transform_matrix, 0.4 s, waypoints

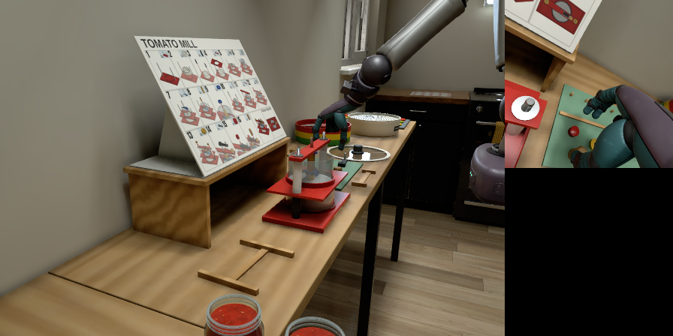R 516 6 131, -1 0 -100, 97 -24 -1, 56, tips 15 13 125, 24 82 126, 6 85 125, -10 40 66, -21 39 59. Base. Camera 195 1102 395, 44 -85 -29, -89 -46 0
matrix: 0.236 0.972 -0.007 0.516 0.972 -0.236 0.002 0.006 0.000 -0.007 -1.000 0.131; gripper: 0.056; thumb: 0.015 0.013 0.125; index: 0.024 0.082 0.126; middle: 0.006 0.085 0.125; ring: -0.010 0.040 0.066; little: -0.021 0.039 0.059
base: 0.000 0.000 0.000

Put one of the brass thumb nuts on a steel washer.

matrix: 0.499 0.866 0.003 0.524 0.866 -0.499 -0.001 -0.078 0.000 0.003 -1.000 0.072; gripper: 0.044; thumb: 0.015 0.016 0.125; index: 0.024 0.076 0.126; middle: 0.007 0.078 0.125; ring: -0.010 0.041 0.065
